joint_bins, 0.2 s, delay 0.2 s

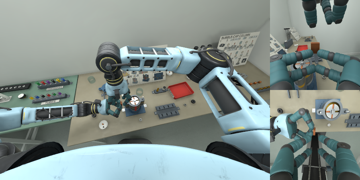R joints 88 5 -83 102 -83 98 -3, 311 69 1065, -12 -2 -99, 19 -98 0, 15, tips 19 -15 131, 19 15 131, -19 15 131, -19 -16 131. L joints 60 68 -113 115 22 43 110, 325 66 983, 12 -99 3, -99 -12 -4, 7, tips 19 12 109, 19 -11 109, -19 -4 108, -19 7 108. Torso joints 762. Base. Head 0 57. Camera 123 2 1449, 54 0 -84, 0 -100 0

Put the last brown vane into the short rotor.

128 128 128 128 128 128 128 33 128 128 128 128 128 128 128 128 128 128 128 128 128 128 128 127 128 129 128 0 128 128 128 128 128 128 128 128 128 128 128 128 128 128 128 128 128 128
